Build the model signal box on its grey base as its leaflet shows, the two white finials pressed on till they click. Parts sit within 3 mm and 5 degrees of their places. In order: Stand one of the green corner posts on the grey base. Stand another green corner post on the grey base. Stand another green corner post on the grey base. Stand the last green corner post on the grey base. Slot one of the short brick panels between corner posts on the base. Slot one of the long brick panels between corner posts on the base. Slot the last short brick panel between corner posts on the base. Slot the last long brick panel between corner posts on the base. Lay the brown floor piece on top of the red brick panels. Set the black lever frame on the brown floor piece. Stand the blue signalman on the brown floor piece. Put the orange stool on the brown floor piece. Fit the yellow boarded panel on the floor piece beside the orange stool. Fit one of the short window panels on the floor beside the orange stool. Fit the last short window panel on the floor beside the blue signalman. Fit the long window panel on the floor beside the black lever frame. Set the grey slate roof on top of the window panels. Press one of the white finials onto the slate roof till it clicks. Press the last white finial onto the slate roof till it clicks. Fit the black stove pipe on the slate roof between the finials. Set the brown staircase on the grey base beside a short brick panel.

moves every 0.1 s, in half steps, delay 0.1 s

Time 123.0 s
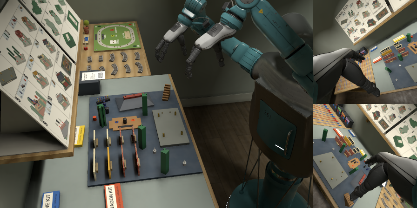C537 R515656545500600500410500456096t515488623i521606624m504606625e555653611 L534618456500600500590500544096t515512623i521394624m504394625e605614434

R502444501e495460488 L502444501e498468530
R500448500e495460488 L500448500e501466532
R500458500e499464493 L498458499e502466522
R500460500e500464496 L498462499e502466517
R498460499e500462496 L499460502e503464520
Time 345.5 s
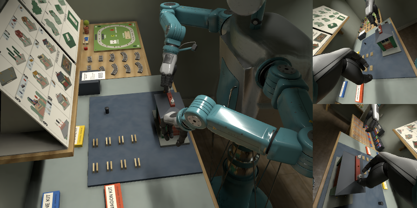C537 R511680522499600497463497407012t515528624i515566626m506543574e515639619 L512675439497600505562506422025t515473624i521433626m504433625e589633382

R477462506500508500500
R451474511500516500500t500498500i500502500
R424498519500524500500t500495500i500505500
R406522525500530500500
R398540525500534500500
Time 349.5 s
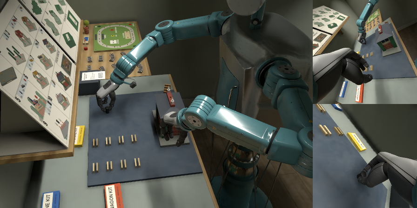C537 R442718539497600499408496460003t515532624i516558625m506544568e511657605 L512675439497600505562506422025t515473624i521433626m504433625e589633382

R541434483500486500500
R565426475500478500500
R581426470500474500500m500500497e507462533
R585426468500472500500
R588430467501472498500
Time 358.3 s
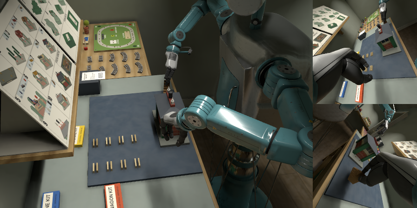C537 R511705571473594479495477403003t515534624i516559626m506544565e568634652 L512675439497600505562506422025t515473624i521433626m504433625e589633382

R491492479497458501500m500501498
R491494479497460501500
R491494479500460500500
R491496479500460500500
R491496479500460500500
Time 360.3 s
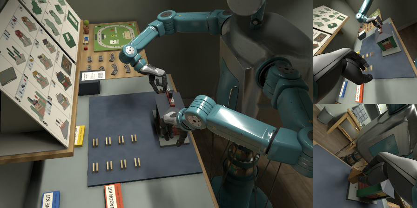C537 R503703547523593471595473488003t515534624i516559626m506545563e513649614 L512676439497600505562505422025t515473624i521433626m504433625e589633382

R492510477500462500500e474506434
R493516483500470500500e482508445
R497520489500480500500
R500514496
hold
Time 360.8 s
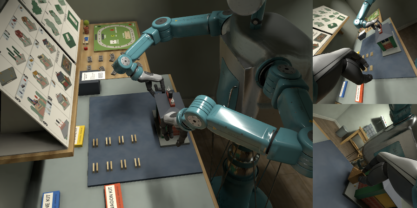C537 R502707543530593478595472514003t515534624i516559626m506545563e507651599 L512675439497600505562506422025t515473624i521433626m504433625e589633382

R500500500
R500500500500500500500
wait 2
R501502485
R502502470503500499500
R503502461504500497500
R503502463
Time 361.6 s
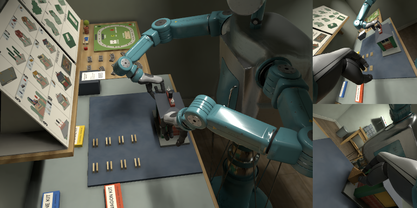C537 R502707540531593479595472514003t515534624i516559626m506545563e506652595 L512675440497600505562506422025t515473624i521433626m504433625e589633382

R503506477
R502512492
R500516500
R499514502
R500508500
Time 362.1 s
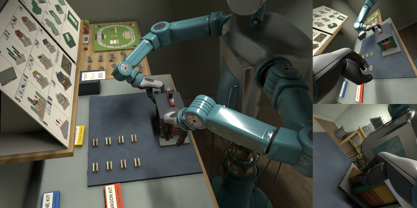C537 R503710535532593480595471514003t515534624i516559626m506545563e506654590 L512675440497600505562506422025t515473624i521433626m504433625e589633382

R500504500
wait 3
R500502500t501508498i501491498
R500500500t500501500i500501500
Rt500499500
Rt500498500i500501500
Rt500498500i500502500
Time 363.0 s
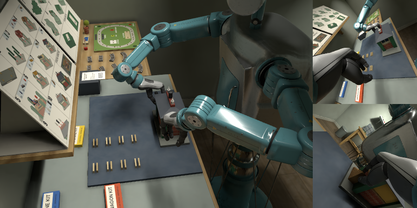C537 R503710535531593480595471514006t515532625i515561626m506545563e506654590 L512675439497600505562506422025t515473624i521433626m504433625e589633382

Rt500497500
Rt500492500i499508499m500499504
R499498502
R498488512t501495500m500499508
R497478523i500502500m500500505e500480522
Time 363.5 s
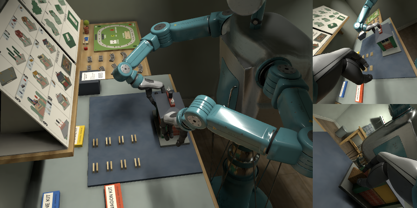C537 R503709535531593480595471514016t514525625i515568625m506544566e506654591 L512675439497600505562506422025t515473624i521433626m504433625e589633382

R496472534m500500504
R495470536m500500502
R493468526502506501500m500500502
R493466512502514501500m500500502
R492468507504524502500m500500502
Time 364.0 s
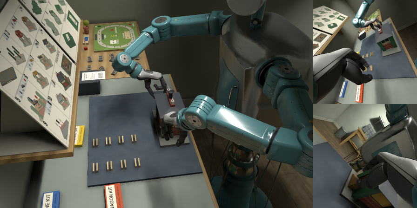C537 R501701543530593479596472509018t515524625i515569625m507544572e506648599 L512675439497600505562506422025t515473624i521433626m504433625e589633382

R489472508505534503500t500498500i500502500m500500502
R486474509504538505500t500492500i500508500
R485476508504538505500t500487500i500513500e514480541
R485476508505538503500t500487500i500513500e515480540
R486478509505538503500i500508500e519482542
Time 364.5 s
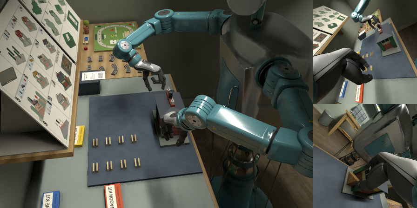C537 R498694544520595475595475479031t515515625i515579626m507544574e509645608 L512675440497600505562506422025t515473624i521433626m504433625e589633382

R486478509504536502500
R486480509505536503500
R485480508506538501500
R485480508506538501500
R485480508506538501500
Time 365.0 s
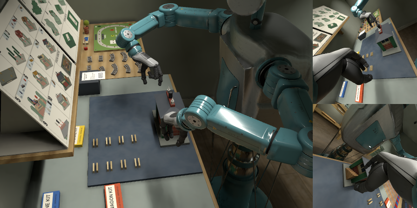C537 R493688547508597476580479444040t515509625i515584626m507544574e515641619 L512675439497600505562506422025t515473624i521433626m504433625e589633382

R486482509506538501500
R486482509504538500500e521482529
R485482508504536500500
R485480508504536500500
R486482506507538499500
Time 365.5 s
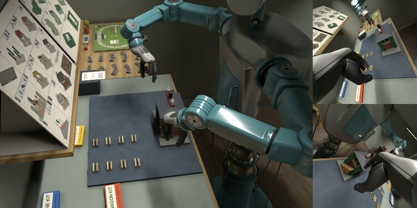C537 R489684549501598479559483421040t515509625i515584626m507544574e520637626 L512675439497600505562506422025t515473624i521433626m504433625e589633382

R485484508507538499500
R485484508505538498500
R485482508504538497500
R485484508506538497500
R485484508506536497500e512480511
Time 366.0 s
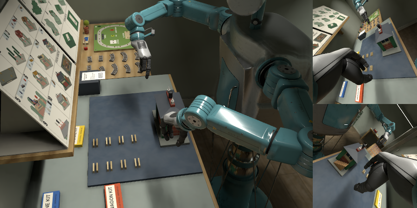C537 R485679551496599486525487404040t515509625i515584626m507544574e526634632 L512675440497600505562506422025t515473624i521433626m504433625e589633382

R486484506504536497500
R484484505504538497500
R485486508505538496500
R485488508505538496500
R483488507505538496500
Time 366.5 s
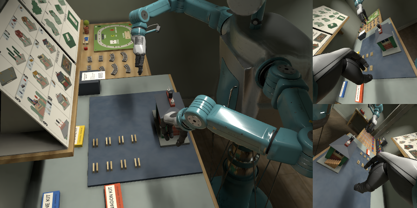C537 R481675553496600491494491401040t515509625i515584626m507544574e528630634 L512675439497600505562506422025t515473624i521433626m504433625e589633382

R483490507503536495500
R485494508503534495500
R488502505502526496500
R494510503501518498500
hold
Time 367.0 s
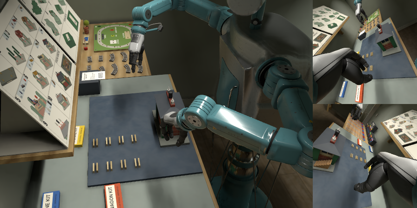C537 R477675555498600495464494407040t515509625i515584626m507544574e530628636 L512675439497600505562506422025t515473624i521433626m504433625e589633382

hold
hold
hold
hold
hold
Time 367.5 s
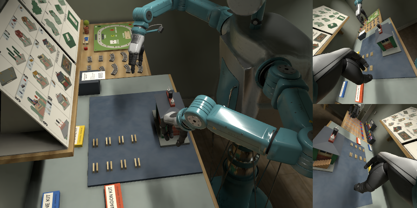C537 R477675555498600495463494407040t515509625i515584626m507544574e530629636 L512675439497600505562506422025t515473624i521433626m504433625e589633382

hold
hold
hold
hold
hold
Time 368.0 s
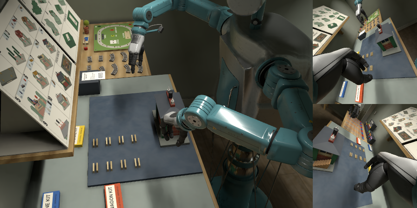C537 R477675555498600495463494407040t515509625i515584626m507544574e530629636 L512675439497600505562506422025t515473624i521433626m504433625e589633382

done
